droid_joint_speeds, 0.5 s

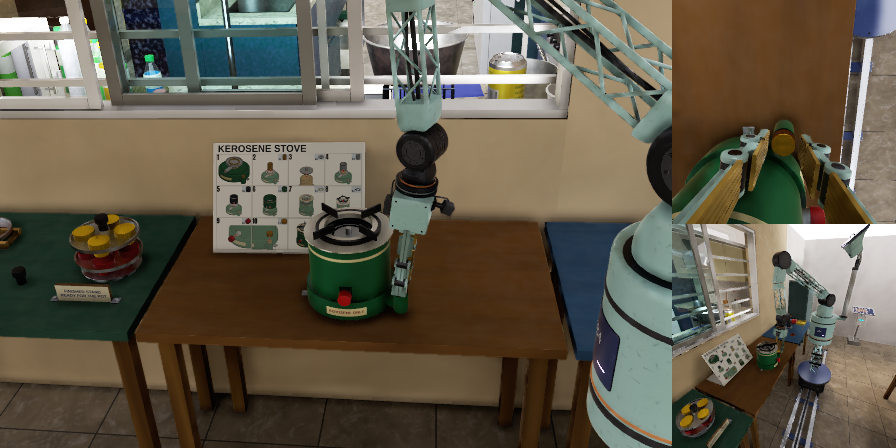R joints 40 55 131 -17 -14 165, 496 -359 96, 13 -2 -99, 14 99 0, 43. Torso joints 271. Base. Camera 439 1021 1041, 13 -86 -50, -99 -12 -5

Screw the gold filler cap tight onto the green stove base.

[0.01, -0.03, 0.05, 0.02, -0.04, -0.68, 0.76, 0.000, 0.000, 0.000, 0.000]
